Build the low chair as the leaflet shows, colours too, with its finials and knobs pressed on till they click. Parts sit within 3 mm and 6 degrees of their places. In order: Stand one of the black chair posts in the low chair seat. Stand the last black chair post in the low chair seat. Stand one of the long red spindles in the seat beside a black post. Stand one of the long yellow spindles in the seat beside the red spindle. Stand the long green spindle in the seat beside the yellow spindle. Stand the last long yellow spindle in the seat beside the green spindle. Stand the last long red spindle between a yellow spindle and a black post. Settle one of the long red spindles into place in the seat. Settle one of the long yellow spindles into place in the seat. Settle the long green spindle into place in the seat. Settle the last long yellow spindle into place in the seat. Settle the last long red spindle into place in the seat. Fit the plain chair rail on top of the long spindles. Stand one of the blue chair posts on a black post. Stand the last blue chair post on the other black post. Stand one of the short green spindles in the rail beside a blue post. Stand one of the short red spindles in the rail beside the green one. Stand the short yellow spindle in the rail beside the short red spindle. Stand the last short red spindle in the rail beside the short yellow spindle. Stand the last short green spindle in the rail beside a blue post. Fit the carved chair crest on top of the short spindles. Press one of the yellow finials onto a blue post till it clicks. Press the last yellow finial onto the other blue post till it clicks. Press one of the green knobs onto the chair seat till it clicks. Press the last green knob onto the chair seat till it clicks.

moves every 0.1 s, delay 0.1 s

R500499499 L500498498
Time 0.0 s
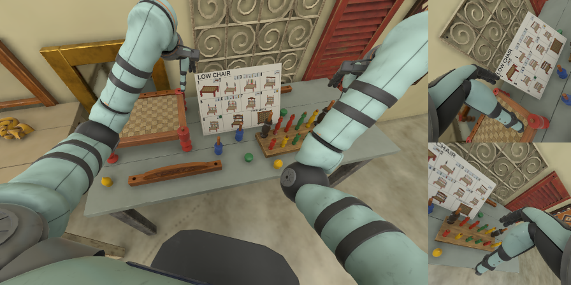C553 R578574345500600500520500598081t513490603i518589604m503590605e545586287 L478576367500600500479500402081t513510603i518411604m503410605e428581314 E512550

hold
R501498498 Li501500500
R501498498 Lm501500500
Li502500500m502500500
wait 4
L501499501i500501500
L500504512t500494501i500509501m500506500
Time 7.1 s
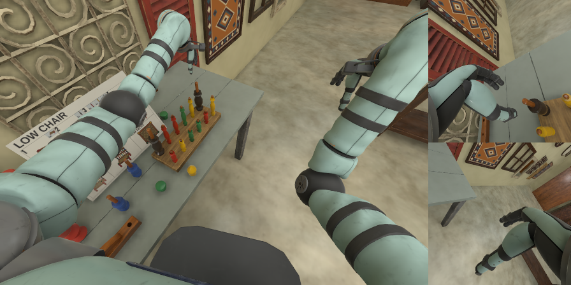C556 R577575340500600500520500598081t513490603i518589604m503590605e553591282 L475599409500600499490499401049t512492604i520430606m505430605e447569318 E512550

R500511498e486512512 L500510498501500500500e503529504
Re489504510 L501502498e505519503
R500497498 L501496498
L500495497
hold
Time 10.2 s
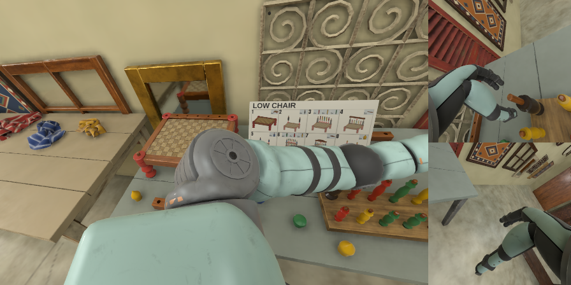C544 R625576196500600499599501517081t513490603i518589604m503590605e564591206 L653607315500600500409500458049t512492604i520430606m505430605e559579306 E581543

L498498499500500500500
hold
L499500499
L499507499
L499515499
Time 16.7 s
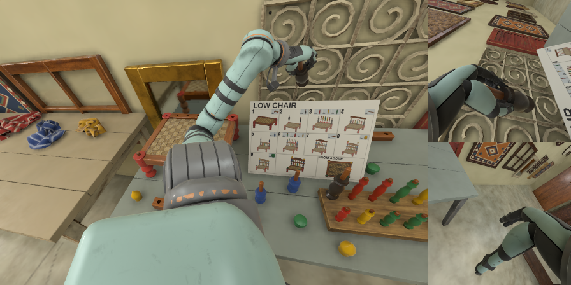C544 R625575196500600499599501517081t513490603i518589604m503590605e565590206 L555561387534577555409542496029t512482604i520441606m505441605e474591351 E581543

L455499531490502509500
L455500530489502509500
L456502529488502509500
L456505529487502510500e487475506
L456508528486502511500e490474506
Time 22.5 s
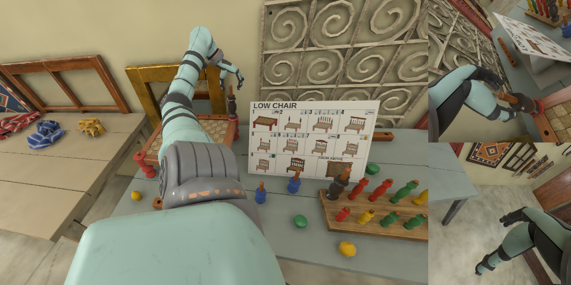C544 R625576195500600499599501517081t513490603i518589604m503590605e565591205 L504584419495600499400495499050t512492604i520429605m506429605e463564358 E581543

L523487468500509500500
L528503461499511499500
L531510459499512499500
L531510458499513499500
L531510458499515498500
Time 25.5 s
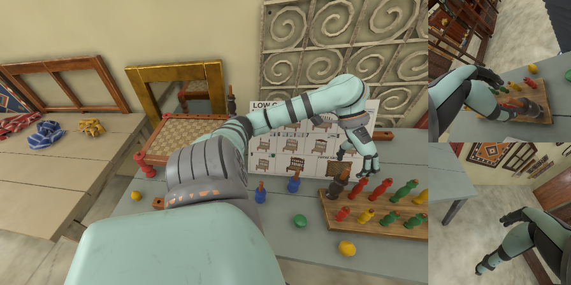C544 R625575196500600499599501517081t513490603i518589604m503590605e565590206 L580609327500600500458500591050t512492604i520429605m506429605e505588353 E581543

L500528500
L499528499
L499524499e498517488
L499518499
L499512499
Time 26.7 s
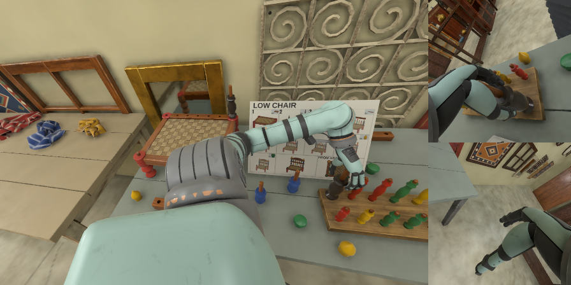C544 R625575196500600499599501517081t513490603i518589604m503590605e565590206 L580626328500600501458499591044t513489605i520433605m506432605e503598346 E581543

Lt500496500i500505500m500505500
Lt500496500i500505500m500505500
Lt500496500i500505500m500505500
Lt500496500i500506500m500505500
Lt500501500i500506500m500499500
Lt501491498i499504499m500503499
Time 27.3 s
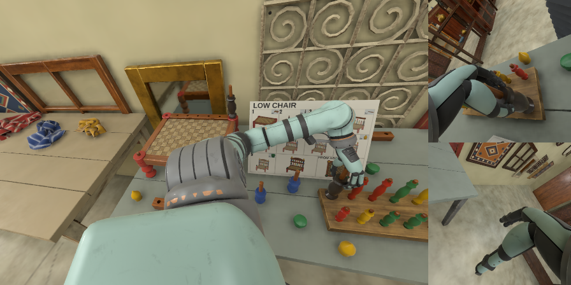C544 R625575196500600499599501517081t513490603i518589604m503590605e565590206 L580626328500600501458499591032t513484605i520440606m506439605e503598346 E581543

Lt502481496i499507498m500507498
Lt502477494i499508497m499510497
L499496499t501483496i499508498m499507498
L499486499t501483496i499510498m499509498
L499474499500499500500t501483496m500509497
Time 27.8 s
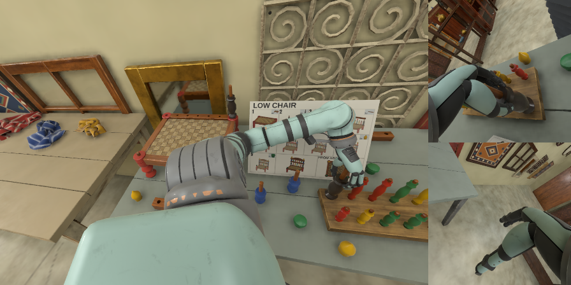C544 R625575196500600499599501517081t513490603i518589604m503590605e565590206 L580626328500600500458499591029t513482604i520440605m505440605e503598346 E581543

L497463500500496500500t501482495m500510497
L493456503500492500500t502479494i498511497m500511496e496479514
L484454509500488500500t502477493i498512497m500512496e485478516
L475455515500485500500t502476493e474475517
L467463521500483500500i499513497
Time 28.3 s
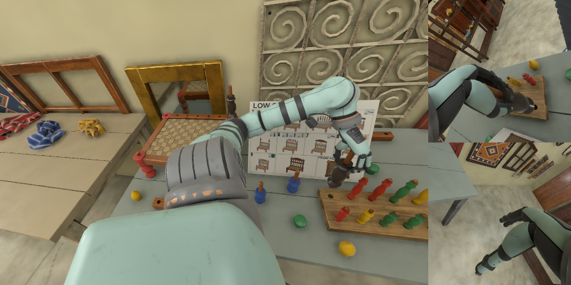C544 R625576196499600499599501517081t513490603i518589604m503590605e565590206 L577606330500600501447499585029t513482604i520441605m505440605e499588354 E581543

L462472525499482500500
L458481527499482500500
L458487528500482501500e453498496
L459491528500481501500
L459493527500481501500
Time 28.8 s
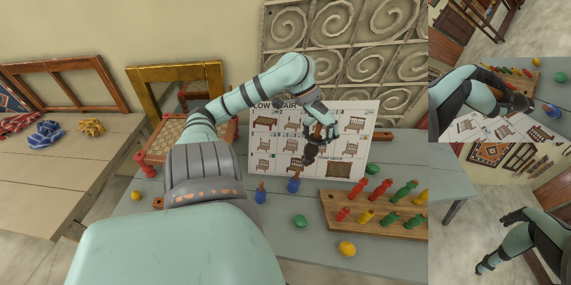C544 R625576196500600499599501517081t513490603i518589604m503590605e565591206 L557593343500600500422500563029t512482604i521441606m506440605e475580356 E581543

L460494526501481501500
L461494526501481501500
L461494526500481501500e469506484
L462495525500481500500e472505483
L463495525500481500500e473501484
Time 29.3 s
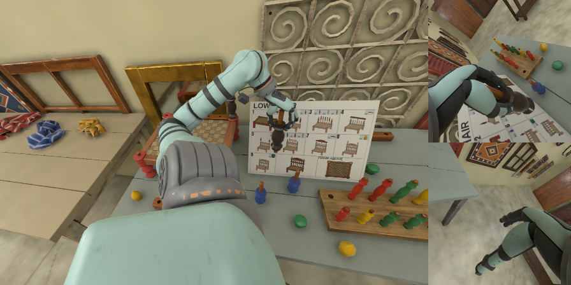C544 R625576196500600499599501517081t513490603i518589604m503590605e565591206 L536590358500600500405500531029t512482604i521441606m506440605e454582349 E581543

L463494524500480501500e476500485
L463495524500480501500
L464495524501481501500t504476492
L464494523501481501500
L464494523500481500500
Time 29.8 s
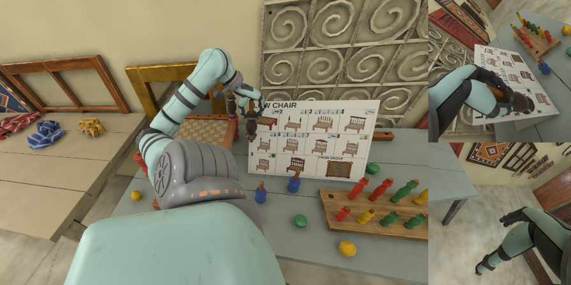C544 R625575196500600499599501517081t513490603i518589604m503590605e565590206 L516587371500600500400500495029t512482604i521441606m506440605e441582340 E581543

L465494523500481500500
L465495522500481501500e489498490
L465495522500481501500e491499491
L466494523501481500500e492499492
L465494523501481500500e492497493
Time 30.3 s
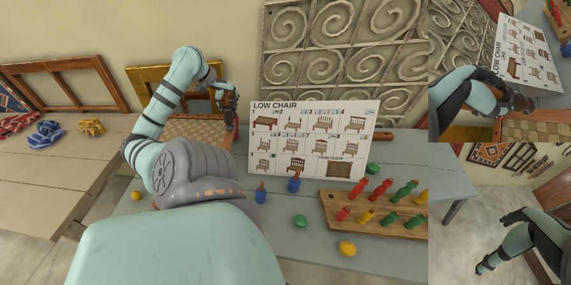C544 R625575196500600499599501517081t513490603i518589604m503590605e566591206 L497585384500600499408500460029t514482604i521441606m506440605e433581333 E581543

L465494522500481501500e493497494
L465494522500481501500
L464494523501481500500
L464494523501481500500
L464494524500480501500
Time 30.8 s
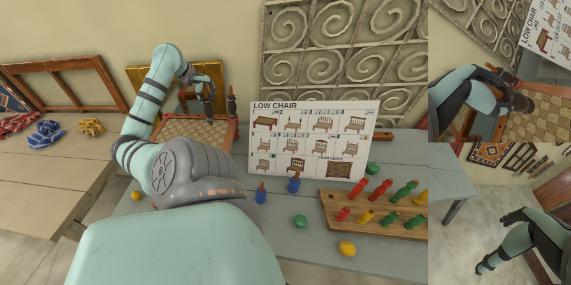C544 R625576196500600499599501517081t513490603i518589604m503590605e566591205 L478582397500600500429500430029t514482604i521441606m506440605e429578330 E581543

L463494524500480501500e500495503
L462494525501481500500t501476493i497513496
L462494525501481500500
L461493526501481501500
L459493527501481501500
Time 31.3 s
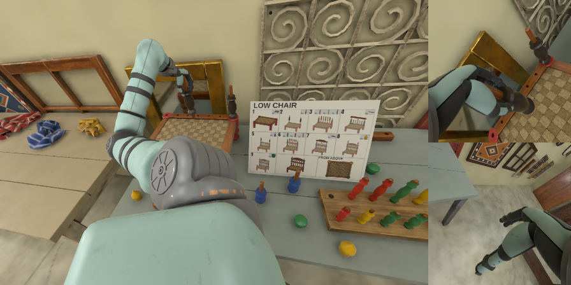C544 R625575196500600499599501517081t513490603i518589604m503590605e566591205 L458580411501600499459500409029t513482604i520441606m506440605e429574332 E581543

L457493527500481501500
L456493528500481501500
L456494530501481501500
L455497531501482501500
L456502529501483501500
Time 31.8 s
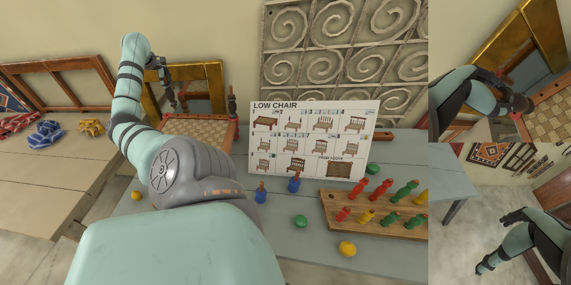C544 R625575196500600499599501517081t513490603i518589604m503590605e566591205 L435577427501600499493499400029t512482604i519441605m506440605e432564339 E581543

L465515522501485501500
L475526515501488502500
L486527508501492502500
L495523502501495501500
L498513499
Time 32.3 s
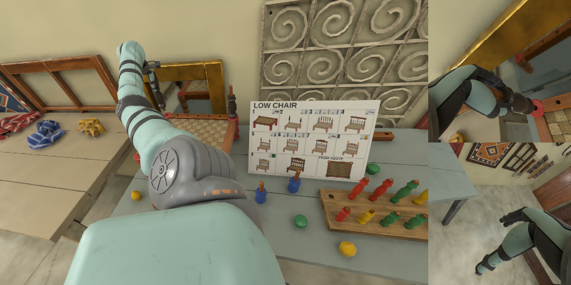C544 R625575196500600499599501517081t513490603i518589604m503590605e566591205 L418586438501600499518499402029t512482604i519441605m506440605e439558346 E581543

hold
hold
hold
L501502500
L502505501500500501500
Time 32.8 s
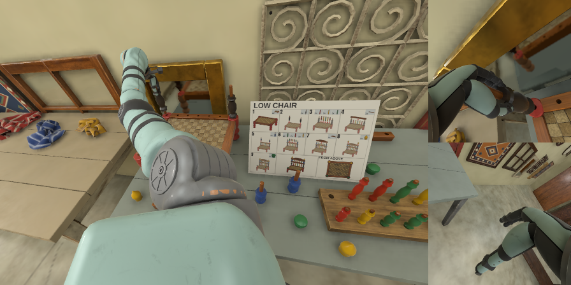C544 R625575196500600499599501517081t513490603i518589604m503590605e566591205 L418590438500600500520500402029t512482604i519441605m506440605e439561346 E581543

L501505500
L500505499
L499506498
L499506498
L499506499
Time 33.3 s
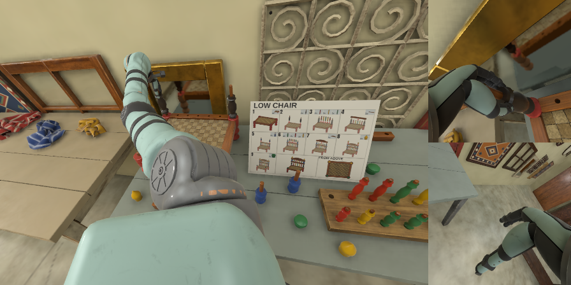C544 R625575195500600499599501517081t513490603i518589604m503590605e566591205 L419594439499600500520500402029t512482604i519441605m506440605e439562346 E581543

L499507498
L500506498
L500504498
hold
hold
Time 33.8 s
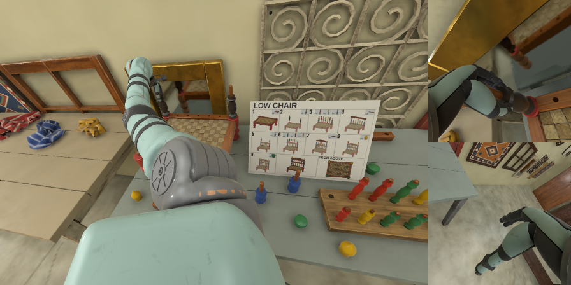C544 R625575196500600499599501517081t513490603i518589604m503590605e566591205 L419598439499600500520500402029t512482604i519441605m506440605e440565345 E581543

L499499499
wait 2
Lt502481495i499509497m500509497
Lt501494499i500503499m500503499
Lt500501500i500499500m500499500
Lt500501500i500499500m500499500
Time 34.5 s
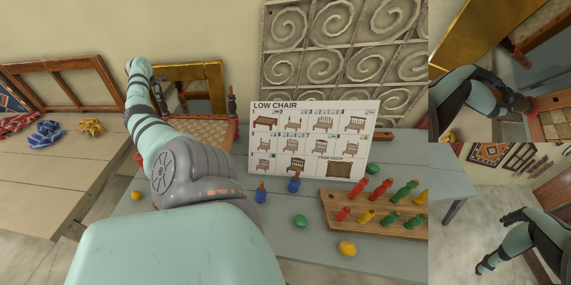C544 R625575196500600499599501517081t513490603i518589604m503590605e566591205 L419598439499600500520500402030t512483604i520440605m506440605e440565346 E581543

Lt500502500i500498500m500498500
Lt500502500i500498500m500498500
Lt500505500i499494500m500494500
Lt500508500i500491500m500491500
Lm500493500
Lt500504500
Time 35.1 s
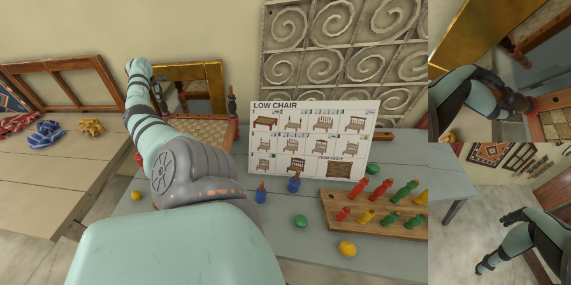C544 R625575196500600499599501517081t513490603i518589604m503590605e566591205 L419598439499600500520500402045t512490604i520433605m506432605e440565345 E581543

hold
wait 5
L499496498
L499487498
L499475499
L499464498
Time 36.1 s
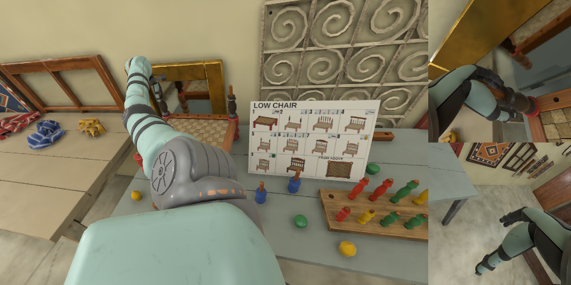C544 R625575196500600499599501517081t513490603i518589604m503590605e566591205 L419596439499600500520500402050t512492604i520430605m506430605e439564345 E581543

L502457497500501500500
L511461491500504500500
L522469485500508500500
L532485478500511500500e488521486
L540500472500513500500
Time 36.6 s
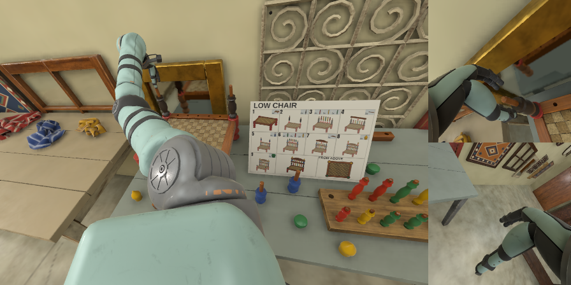C544 R625575196500600499599501517081t513490603i518589604m503590605e566591205 L424577436499600500513500401050t512492604i520430605m506430605e436557344 E581543

L544507471500514499500
L545508471499515499500
L545509470499516499500
L544509470499517499500
L544508471499518499500e499516491
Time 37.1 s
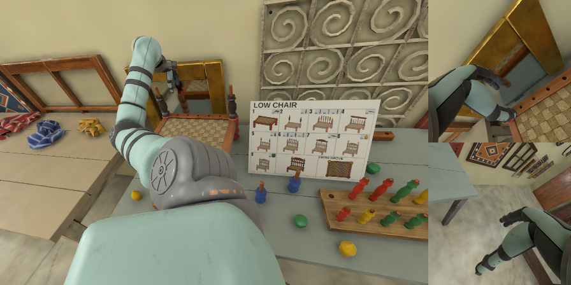C544 R625575196500600499599501517081t513490603i518589604m503590605e566590206 L447580421498600501487501401050t512492604i520430605m506430605e431571335 E581543

L544508471499518499500e502514495
L544508471498519499500e502513495
L543507472499519498500e503511497
L542507472499519498500e504509499
L542507473499519499500e506509501
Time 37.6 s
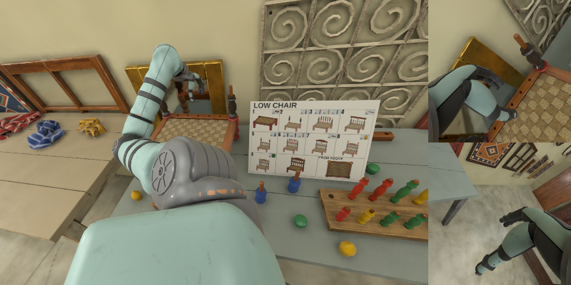C544 R625575196500600499599501517081t513490603i518589604m503590605e566591206 L472585406499600501455500411050t512492604i520430605m506430605e431579331 E581543

L541507473499519499500e507509502
L540507474499519499500e508507504
L539507474499519499500e509507505
L536506476499518499500e510507506
L522503485500511499500e508504505
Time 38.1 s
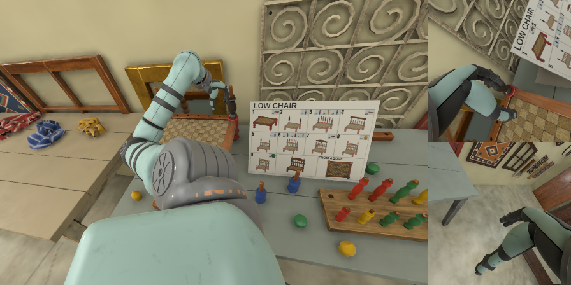C544 R625576196500600499599501517081t513490603i518589604m503590605e566591206 L494589393499600501426500432050t512492604i520430605m506430605e434583333 E581543

L508500494500504499500e504503502
hold
hold
L516501489500508500500
L532504478500516500500
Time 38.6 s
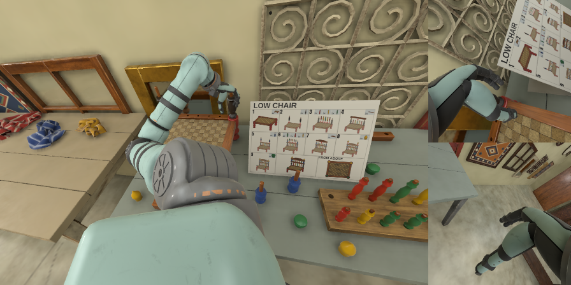C544 R625575196500600499599500517081t513490603i518589604m503590605e565591206 L500590389499600501420500440050t512492604i520430605m506430605e436585334 E581543

L538505475499518500500e514506510
L538506475499518499500e519506512
L537505475500518499500e520506512
L536505475500518499500e522504513
L537505475500519500500e523504514
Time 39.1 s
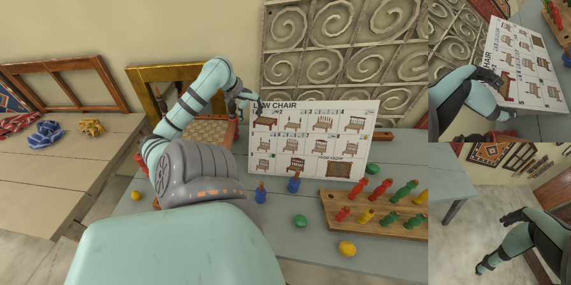C544 R625575196500600499599501517081t513490603i518589604m503590605e565591206 L520594377499600500405500469050t512492604i520430605m506430605e444587339 E581543

L538505475500519500500
L538505475500518499500
L538505475499518499500
L538505474499518499500e533504512
L539506474500518499500e536505511
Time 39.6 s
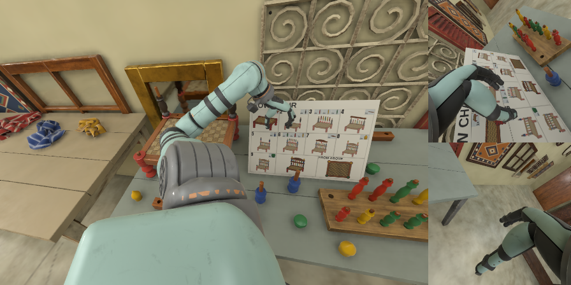C544 R625575196500600499599501517081t513490603i518589604m503590605e565591206 L541598364499600500400499503050t512492604i520430605m506430605e457587347 E581543

L540506474500519499500e538503511
L541506474500519499500e541503509
L542506473500518499500e544503506
L542506471499518499500e547504503
L543506471499518499500e550505500
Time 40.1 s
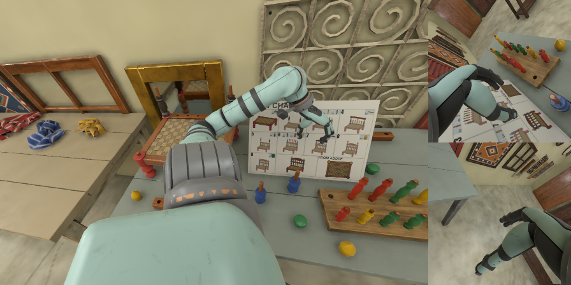C544 R625576196500600499599500517081t513490603i518589604m503590605e565591206 L564603350499600501408499538050t512492604i520430605m506430605e479589353 E581543

L544506471500517499500e552505496
L544506471500516499500e553505491
L544506471500516499500e553505487
L544506471500515499500e553504482
L543506471500514499500e552502479
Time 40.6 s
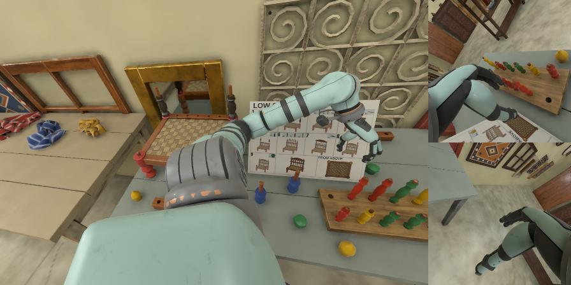C544 R625575196500600499599500517081t513490603i518589604m503590605e565590206 L589607335499600500425499566050t512492604i520430605m506430605e506591351 E581543

L540507473500513499500e547501477
L534510476500511499500
L523513483500508499500
L513515490500505499500
L505510495
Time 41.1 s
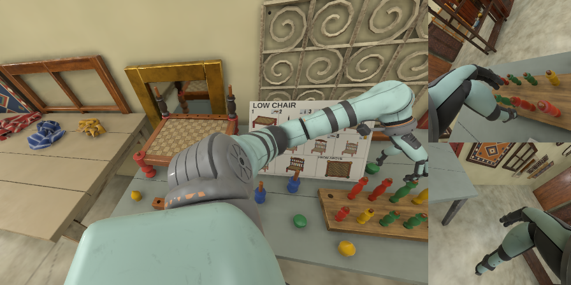C544 R625575196500600499599501517081t513490603i518589604m503590605e564590206 L608613323500600500441500581050t512492604i520430605m506430605e528591340 E581543

hold
hold
L499498499500500500500
hold
Lt501496500i500503500m500503500
Lt501494500i500505500m500505500
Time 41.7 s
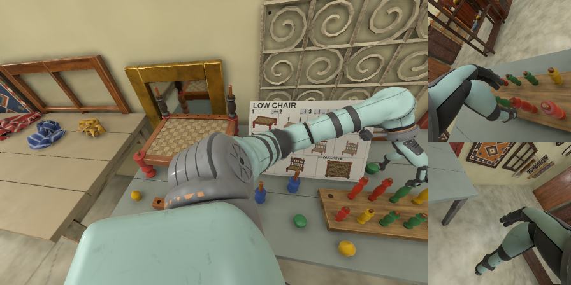C544 R625575196500600499599501517081t513490603i518589604m503590605e565590206 L610616322500600500443500582050t512492604i520430605m506430605e529592338 E581543

Li500505500
Lt500495500i500505500m500505500
Lt500496500i500505500m500505500
Lt500496500
Lt500498500i500501500m500501500
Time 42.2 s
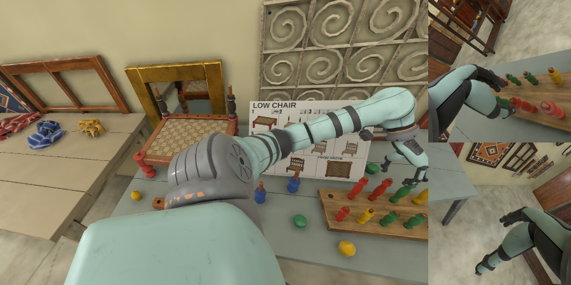C544 R625575196500600499599501517081t513490603i518589604m503590605e565590206 L610616322500600500443500582036t513485604i520437605m506437605e529592338 E581543

Lt500490499i500505500m500505499
L499499499t500499500i500501500m500501500
L499506501t500491498i500506499m500505499
L499514502t500503500i500499500m500499500
L499521501
L499526499
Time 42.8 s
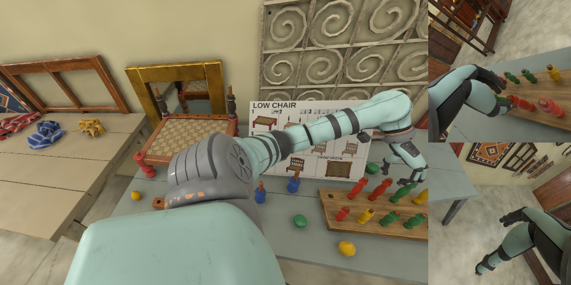C544 R625575196500600499599501517081t513490603i518589604m503590605e565590206 L610619323500600500443500582023t513478603i520442605m506441605e529593338 E581543

L499526499501500500500
L499522499i500499500
L499516499
L499511499
hold
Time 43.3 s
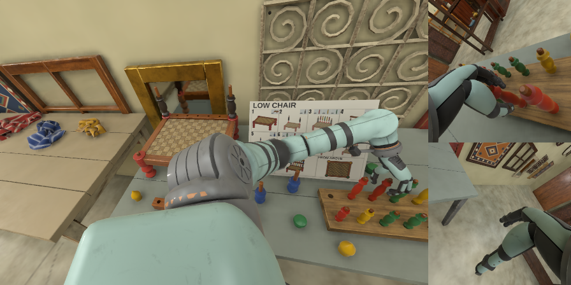C544 R625575196500600499599501517081t513490603i518589604m503590605e565590206 L610633323500600500443500582030t513482604i520439605m506439605e528598334 E581543

hold
L499498499
hold
Lt500498500i500503500m500502500
Lt500496500i500505500m500504500
Li500505500
Lt500496500i500505500m500504500
